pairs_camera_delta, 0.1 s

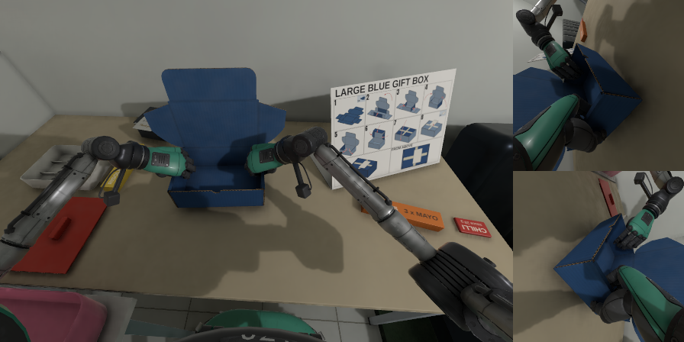R 15 3 616, 3 23 97, -100 5 2, 4, tips 15 38 124, 21 56 125, 5 57 124, -12 56 122, -27 55 109. L -225 11 609, -4 22 97, -100 1 -5, 4, tips 16 -38 124, 21 -56 125, 4 -58 124, -12 -57 121, -27 -56 109. Base. Head 3 45. Camera 1332, -1 -65 -76

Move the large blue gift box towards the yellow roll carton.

R: position x=+0 y=+13 z=+15 rotation rx=+0.1 ry=+0.1 rz=+0.1 grip=-4 thumb thumb_x=+2 thumb_y=+24 thumb_z=-11 index index_x=-1 index_y=-15 index_z=-6 middle middle_x=+0 middle_y=-3 middle_z=-2 ring ring_x=+0 ring_y=-4 ring_z=-1 little little_x=+0 little_y=-1 little_z=+0 | L: position x=+0 y=+12 z=+16 rotation rx=+0.1 ry=+0.0 rz=-0.2 grip=-4 thumb thumb_x=+3 thumb_y=-24 thumb_z=-10 index index_x=-1 index_y=+16 index_z=-6 middle middle_x=-1 middle_y=+3 middle_z=-2 ring ring_x=+0 ring_y=+4 ring_z=-1 little little_x=+1 little_y=+2 little_z=+0
